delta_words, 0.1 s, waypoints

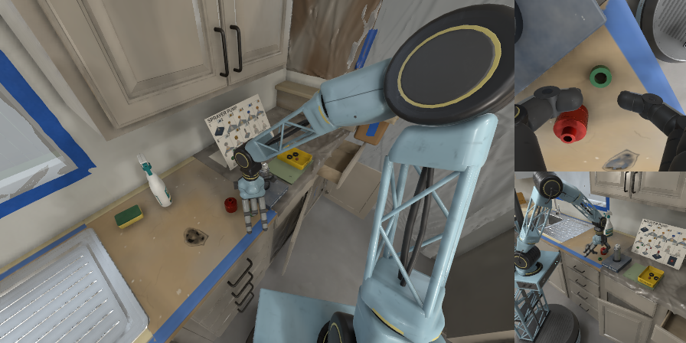R -24 658 474, 0 100 0, 20 0 -98, 39, tips 0 -32 157, 30 124 157, 0 30 160, -30 124 157. Base. Head 10 44. Camera 1640, 0 70 72, 100 0 0

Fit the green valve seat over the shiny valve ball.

R left 1 down 22 near 3 ccw 3 close 1t500500500i500500500m500500500r500500500 B499500500
